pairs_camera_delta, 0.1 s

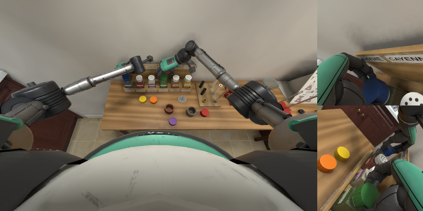R 31 -177 657, -17 36 92, -97 10 -22, 40, tips 15 18 124, 24 72 125, 7 74 125, -10 43 56, -22 42 51. L -201 -181 657, -24 40 88, 69 71 -13, 40, tips 13 -16 124, 24 -72 126, 6 -72 126, -10 -43 55, -22 -42 50. Base. Head 0 63. Camera 1434, 0 -44 -90

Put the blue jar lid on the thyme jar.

R: position x=+0 y=+3 z=+4 rotation rx=+0.0 ry=+0.7 rz=+1.3 grip=-15 thumb thumb_x=+1 thumb_y=+22 thumb_z=-4 index index_x=-2 index_y=-10 index_z=-2 middle middle_x=-1 middle_y=-11 middle_z=-3 ring ring_x=+0 ring_y=+0 ring_z=+0 little little_x=+1 little_y=-1 little_z=+0 | L: position x=+0 y=+2 z=+5 rotation rx=+0.0 ry=+0.7 rz=+1.3 grip=-15 thumb thumb_x=+2 thumb_y=-22 thumb_z=-4 index index_x=-2 index_y=+11 index_z=-2 middle middle_x=+0 middle_y=+9 middle_z=-3 ring ring_x=+0 ring_y=+1 ring_z=+0 little little_x=+1 little_y=+0 little_z=+0 | base forward=+0 left=+0 turn_left=+0.0
